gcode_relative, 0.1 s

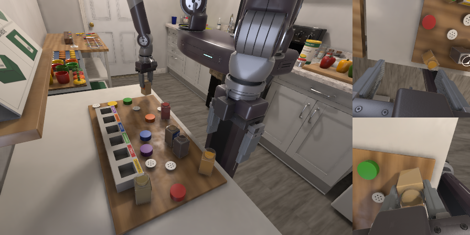R 234 -304 106, 1 -1 -100, -95 -31 0, 43. L 267 328 235, 0 0 -100, 0 -100 0, 94. Base. Camera 525 525 495, -43 -71 -57, -88 47 7

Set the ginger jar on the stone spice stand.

T1 G91 G1 X12.5 Y10.7 Z4.8 A0.0 B0.1 C10.9 S35.4
T2 G91 G1 X-0.4 Y0.5 Z0.0
